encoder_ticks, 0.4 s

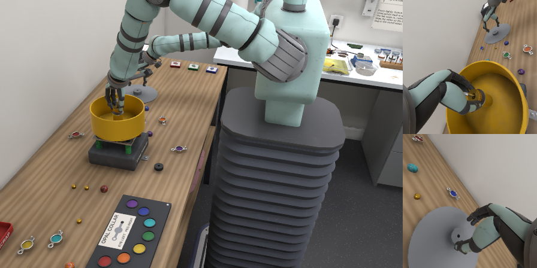R joints 34 44 -34 70 62 -53 24, 573 -329 56, 0 0 -100, 98 18 0, 50, tips 13 8 105, 18 71 106, 3 70 105. L joints 120 30 -147 99 17 -3 129, 498 94 191, -10 7 -99, -79 61 12, 22, tips 13 -22 104, 17 -57 105, 3 -55 105. Torso joints 343. Base. Camera 99 1081 822, 10 -82 -57, -98 -17 7
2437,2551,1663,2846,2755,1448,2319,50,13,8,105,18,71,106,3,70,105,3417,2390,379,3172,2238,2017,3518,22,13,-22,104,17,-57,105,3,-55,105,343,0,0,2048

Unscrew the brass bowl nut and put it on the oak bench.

2439,2549,1662,2841,2756,1449,2316,50,13,8,105,18,71,105,3,70,105,3429,2342,436,3197,2907,1690,3482,7,16,-39,99,17,-47,102,4,-51,103,343,0,0,2048
